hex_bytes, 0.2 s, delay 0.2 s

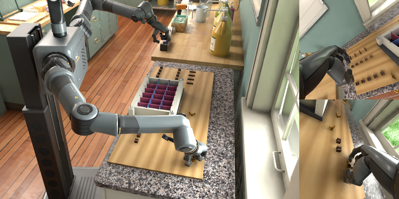R 184 865 851, 0 100 1, 69 0 73, 12, tips 17 26 107, 26 66 109, 6 44 75, -13 41 66. L 73 657 1607, 0 100 0, -99 0 11, 9, tips 17 -29 108, 25 -64 109, 6 -44 75, -13 -40 67. Base. Camera 874, 0 55 84, 100 0 0

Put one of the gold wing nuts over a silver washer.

7FF80180C800800800F3180081A8008007E6800800800800800800800800800800800800800E7E800800800800800800800800800800800800800800800
